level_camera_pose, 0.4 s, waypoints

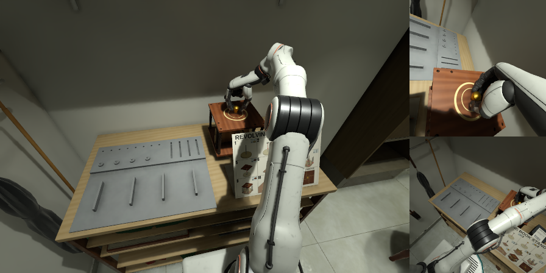R 162 484 745, 1 100 1, -89 1 45, 24, tips 21 44 176, 34 90 178, 9 90 178, -14 57 93, -30 55 84. Base. Camera 1568, 0 67 74, 100 0 0
R541621436501600501411501545024t500500500i500500500m500500500r500500500l500500500 B500500500

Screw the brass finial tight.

R541621436500600500404500529008t501509497i499494498m500495498r499500497l500501498
